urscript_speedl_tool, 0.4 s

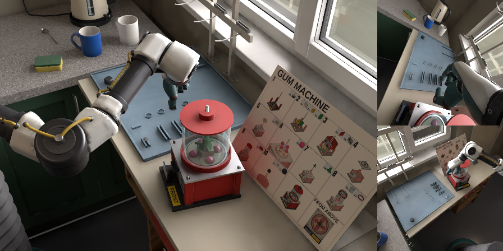R -45 758 957, 0 100 2, -13 -2 99, 11, tips 17 28 106, 17 66 108, 7 43 74, -10 40 66, -22 40 58. Base. Camera 969, 0 66 75, 100 0 0

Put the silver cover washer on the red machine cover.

speedl(in_tool([0.101, 0.097, 0.203, 0.01, 0.01, -0.33]), a=5)
rq_move(227)
set_thumb([0.000, 0.000, 0.000])
set_index([0.000, 0.000, 0.000])
set_middle([0.000, 0.000, 0.000])
set_ring([0.000, 0.000, 0.000])
set_little([0.002, -0.003, 0.003])
set_base([0.000, 0.000, 0.000])
